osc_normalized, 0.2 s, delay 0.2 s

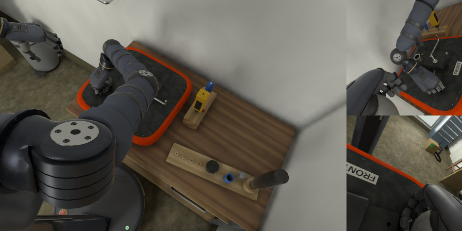R 471 -9 61, 4 -2 -100, -79 61 -5, 0, tips 17 40 106, 19 51 107, 6 44 68, -10 41 61, -22 40 55. L 441 132 300, 6 -9 -99, -54 84 -10, 61, tips 15 -9 125, 21 -85 126, 4 -85 125, -12 -86 122, -27 -88 109. Base. Camera 22 -361 902, 43 3 -90, 19 -98 6

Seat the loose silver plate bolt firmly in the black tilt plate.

[0.009, 0.011, 0.001, -0.003, 0.002, -0.212, 1.00, 0.000, 0.000, 0.000, 0.000, 0.000, 0.000, 0.000, 0.000, 0.000, 0.000, 0.000, 0.000, 0.000, 0.000, 0.000, 0.000, 0.000, 0.000, 0.000, 0.000, 0.000, -0.27, 0.000, 0.000, 0.000, 0.000, 0.000, 0.000, 0.000, 0.000, 0.000, 0.000, 0.000, 0.000, 0.000, 0.000, 0.000, 0.000, 0.000, 0.000]
